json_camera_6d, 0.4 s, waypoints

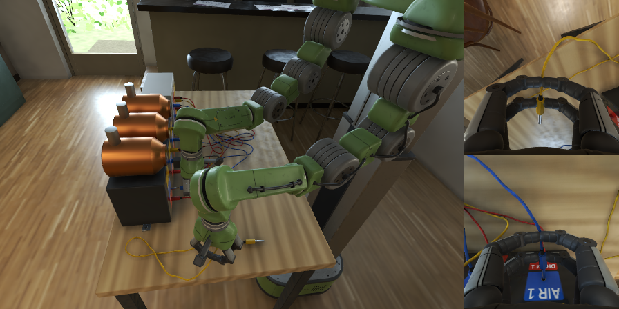R -127 112 767, -8 75 66, 13 66 -74, 0, tips 18 -7 129, 18 4 129, -18 12 129, -18 -10 129. L -41 246 596, -5 73 68, -93 -28 24, 0, tips 18 6 130, 18 -5 130, -18 -13 128, -18 10 128. Base. Camera 672, 6 -75 -66
{"right": {"position": [-0.127, 0.112, 0.767], "rotation": [0.988, -0.022, 0.153, 0.129, 0.661, -0.739], "gripper": 0.000, "thumb": [0.018, -0.007, 0.129], "index": [0.018, 0.004, 0.129], "middle": [-0.018, 0.012, 0.129], "ring": [-0.018, -0.010, 0.129]}, "left": {"position": [-0.041, 0.246, 0.596], "rotation": [-0.370, 0.623, -0.689, -0.928, -0.285, 0.241], "gripper": 0.000, "thumb": [0.018, 0.006, 0.130], "index": [0.018, -0.005, 0.130], "middle": [-0.018, -0.013, 0.128], "ring": [-0.018, 0.010, 0.128]}, "base": [0.000, 0.000, 0.000]}

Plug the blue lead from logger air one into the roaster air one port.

{"right": {"position": [-0.138, 0.112, 0.765], "rotation": [0.988, -0.020, 0.154, 0.129, 0.661, -0.739], "gripper": 0.000, "thumb": [0.018, 0.012, 0.114], "index": [0.018, -0.025, 0.103], "middle": [-0.018, -0.017, 0.107], "ring": [-0.018, 0.018, 0.105]}, "left": {"position": [-0.041, 0.246, 0.596], "rotation": [-0.370, 0.624, -0.689, -0.928, -0.284, 0.242], "gripper": 0.000, "thumb": [0.018, -0.013, 0.113], "index": [0.018, 0.025, 0.103], "middle": [-0.018, 0.016, 0.107], "ring": [-0.018, -0.019, 0.105]}, "base": [0.000, 0.000, 0.000]}
